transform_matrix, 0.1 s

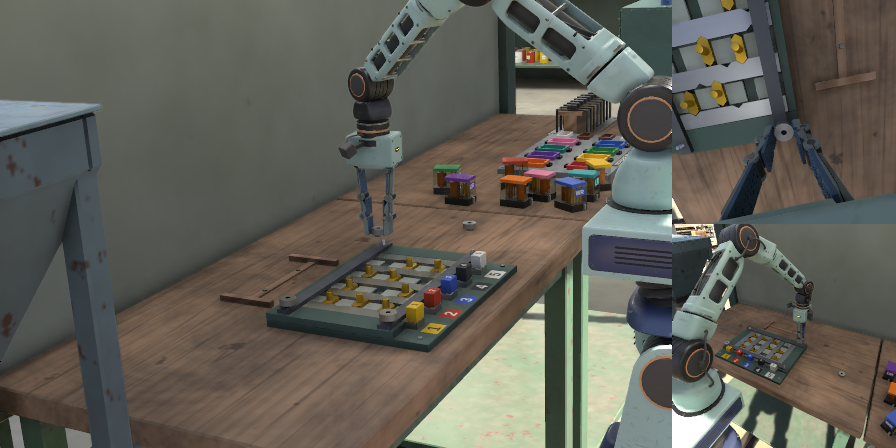R 582 -82 959, 0 0 -100, 100 8 0, 29. Base. Camera -335 1634 1539, 49 -83 -28, -87 -49 -6
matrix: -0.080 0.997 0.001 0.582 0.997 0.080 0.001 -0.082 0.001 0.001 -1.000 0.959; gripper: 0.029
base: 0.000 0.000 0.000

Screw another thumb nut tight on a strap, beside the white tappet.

matrix: -0.177 0.984 0.002 0.576 0.984 0.177 0.000 -0.088 0.000 0.002 -1.000 0.953; gripper: 0.000
